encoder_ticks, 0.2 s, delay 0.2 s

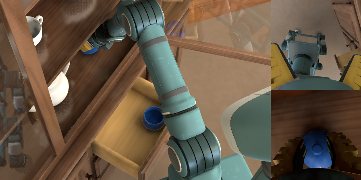R joints 85 39 -1 92 104 21 46, 184 -803 742, 41 -50 -77, -77 -63 0, 37. L joints -34 37 -1 106 -21 50 49, 461 -61 932, 0 0 -100, 0 -100 0, 87. Torso joints 19. Camera 365 183 2094, -18 -47 -87, -94 33 1
3012,2497,2040,3090,3230,2287,2576,37,1658,2467,2036,3256,1809,2620,2602,87,19

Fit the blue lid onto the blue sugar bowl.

3012,2497,2040,3089,3228,2287,2578,0,1658,2467,2035,3255,1809,2620,2602,87,19
